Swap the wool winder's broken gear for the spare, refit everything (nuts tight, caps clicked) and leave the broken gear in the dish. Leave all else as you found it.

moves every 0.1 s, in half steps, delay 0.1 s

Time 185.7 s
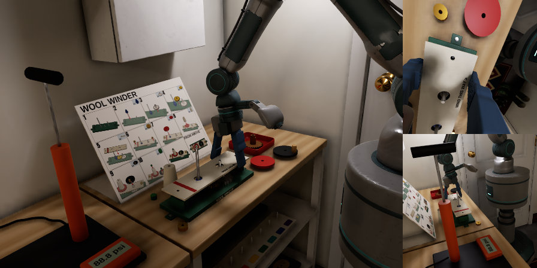C522 R522618471517597485574478437083e563478458

R500502500
R500502500
R502506500
R502508498
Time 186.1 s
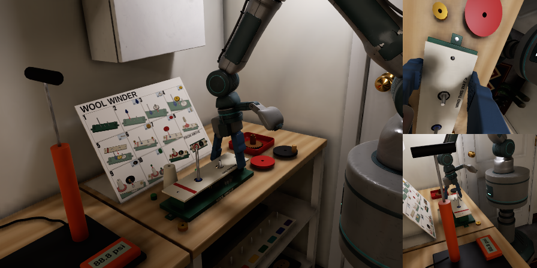C522 R522619471517597485574477437083e562478458

R502508498
R502508498
R502496500
hold
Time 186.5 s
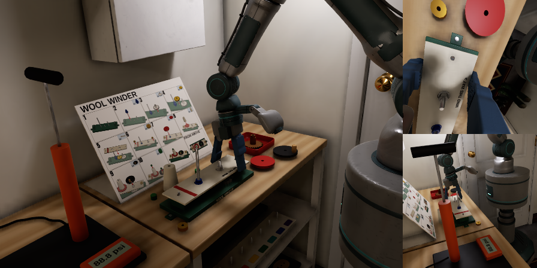C522 R522621470517597485574478437083e561479459

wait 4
R502498498
hold
hold
hold
R500498500
hold
hold
